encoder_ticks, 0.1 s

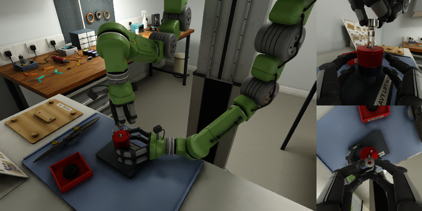R joints -8 -26 78 60 120 148 -115, 454 -143 171, -1 0 -100, -45 -89 0, 18, tips 18 -16 146, 18 19 146, -18 6 143, -18 -6 143. L joints -27 3 -10 75 133 -45 -26, 469 -148 75, 51 -86 0, -86 -51 0, 72, tips 19 44 146, 18 -44 146, -18 -43 147, -18 44 146. Torso joints 830. Base. Camera 784 212 549, -69 -46 -56, -56 83 0
1953,1752,2935,2736,3413,3730,742,18,18,-16,146,18,19,146,-18,6,143,-18,-6,143,1744,2078,1932,2901,3558,1535,1754,72,19,44,146,18,-44,146,-18,-43,147,-18,44,146,830,0,0,2048

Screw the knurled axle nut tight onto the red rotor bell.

1953,1755,2925,2740,3418,3724,747,3,18,1,139,18,-5,136,-18,-5,138,-18,5,138,1744,2078,1932,2901,3558,1535,1754,73,19,44,146,18,-45,146,-18,-44,147,-18,45,146,830,0,0,2048
